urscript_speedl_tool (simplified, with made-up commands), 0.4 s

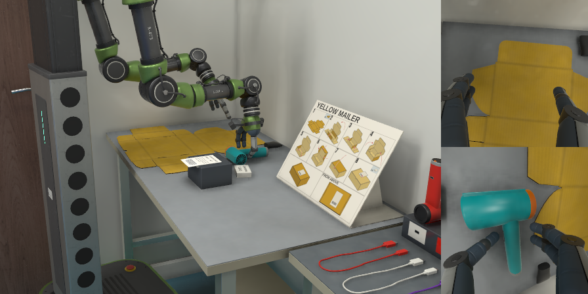R 95 590 1768, -14 94 31, -39 -34 86, 51, tips 0 -34 145, 12 34 146, -12 34 146. L 6 517 2062, 33 93 17, 38 3 -92, 126, tips 0 75 145, 12 -74 147, -12 -74 147. Base. Camera 1429, 0 31 95, 100 0 0

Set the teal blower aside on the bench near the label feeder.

right: speedl(in_tool([-0.001, -0.007, 0.019, 0.00, 0.00, 0.00]), a=5)
right: rq_move(180)
right: set_thumb([0.000, 0.012, 0.002])
right: set_index([0.000, -0.014, 0.000])
right: set_middle([0.000, -0.014, 0.000])
left: speedl(in_tool([0.000, 0.000, 0.000, 0.00, 0.00, 0.00]), a=5)
left: rq_move(0)
left: set_thumb([0.000, 0.000, 0.000])
left: set_index([0.000, 0.000, 0.000])
left: set_middle([0.000, 0.000, 0.000])
set_base([0.000, 0.000, 0.000])
